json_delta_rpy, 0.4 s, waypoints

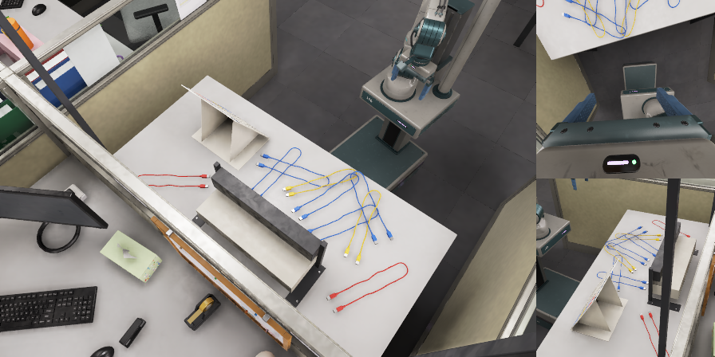R 361 168 444, 0 0 -100, 0 -100 0, 110. Base. Camera 1282 553 1431, -29 -38 -88, -76 65 -4

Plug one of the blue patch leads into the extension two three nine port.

{"arm": {"position": {"x": 2.6, "y": 0.1, "z": -0.8}, "rotation": {"roll": 0.0, "pitch": 0.1, "yaw": 0.0}}, "base": {"forward": 75.6, "left": 1.8, "turn_left": 2.7}}
